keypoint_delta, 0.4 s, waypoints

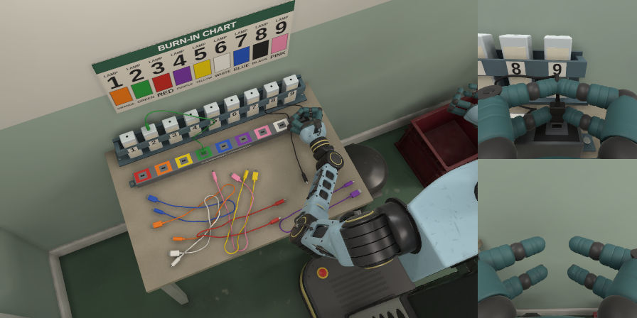R 677 1148 758, -37 9 93, 93 0 37, 22, tips 19 -19 109, 19 19 109, -19 19 109, -19 -19 109. L 189 1250 749, -37 1 93, 93 -2 37, 0, tips 19 5 107, 19 -5 107, -19 -13 108, -19 13 108. Base. Camera 2125, -1 91 41, 100 1 0

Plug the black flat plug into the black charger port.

R500500501495501498503501502t500500500i500500500m500500501r500500500 L499489500501501500501501500t500488489i500519480m500520480r500480480 B500500500
